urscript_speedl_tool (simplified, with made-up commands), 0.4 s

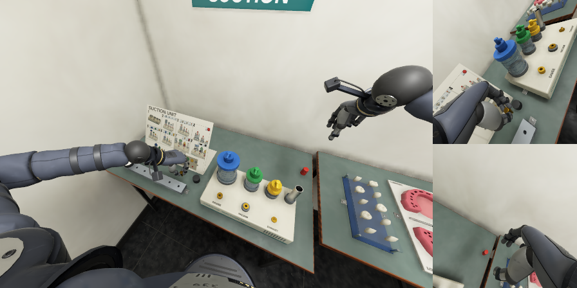R 390 321 365, 0 100 0, 51 0 86, 52, tips 15 13 124, 24 80 126, 7 80 125, -10 40 66, -21 39 60. L -153 539 339, 0 100 0, -81 0 -59, 6, tips 15 -35 124, 24 -55 125, 6 -56 126, -10 -43 56, -22 -41 51. Base. Camera 1472, 0 73 68, 100 0 0

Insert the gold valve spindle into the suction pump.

right: speedl(in_tool([0.000, 0.000, 0.000, 0.00, 0.00, 0.00]), a=5)
right: rq_move(117)
right: set_thumb([0.000, 0.000, 0.000])
right: set_index([0.000, 0.000, 0.000])
right: set_middle([0.000, 0.000, 0.000])
right: set_ring([0.000, 0.000, 0.000])
right: set_little([0.000, 0.000, 0.000])
left: speedl(in_tool([0.198, -0.123, -0.055, 0.00, 0.00, 0.00]), a=5)
left: rq_move(255)
left: set_thumb([0.000, 0.000, 0.000])
left: set_index([0.000, 0.000, 0.000])
left: set_middle([0.000, 0.000, 0.000])
left: set_ring([0.000, 0.000, 0.000])
left: set_little([0.000, 0.000, 0.000])
set_base([0.000, 0.000, 0.000])
